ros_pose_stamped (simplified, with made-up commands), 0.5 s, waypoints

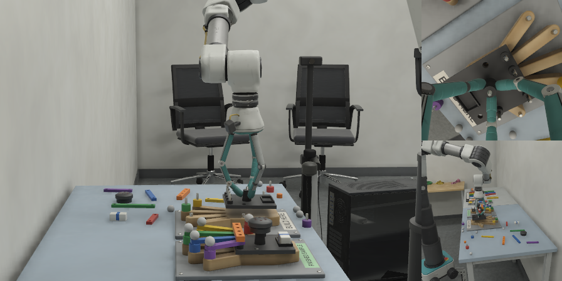R 343 -300 85, -4 -2 -100, -9 -100 2, 15, tips 0 -16 198, 10 6 198, -11 6 198. Base. Camera 1352 867 458, -60 -78 -16, -79 61 0
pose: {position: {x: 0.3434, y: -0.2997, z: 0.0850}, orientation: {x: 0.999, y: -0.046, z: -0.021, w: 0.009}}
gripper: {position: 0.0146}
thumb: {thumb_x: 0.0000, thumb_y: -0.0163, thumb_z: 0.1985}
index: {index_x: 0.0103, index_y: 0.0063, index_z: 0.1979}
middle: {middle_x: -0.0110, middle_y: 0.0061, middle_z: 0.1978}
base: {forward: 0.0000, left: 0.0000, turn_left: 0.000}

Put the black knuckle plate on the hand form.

pose: {position: {x: 0.3440, y: -0.3000, z: 0.0654}, orientation: {x: 0.999, y: -0.046, z: -0.025, w: 0.014}}
gripper: {position: 0.0001}
thumb: {thumb_x: 0.0000, thumb_y: -0.0081, thumb_z: 0.1962}
index: {index_x: 0.0020, index_y: -0.0002, index_z: 0.1941}
middle: {middle_x: -0.0012, middle_y: -0.0003, middle_z: 0.1938}
base: {forward: 0.0000, left: -0.0001, turn_left: 0.000}
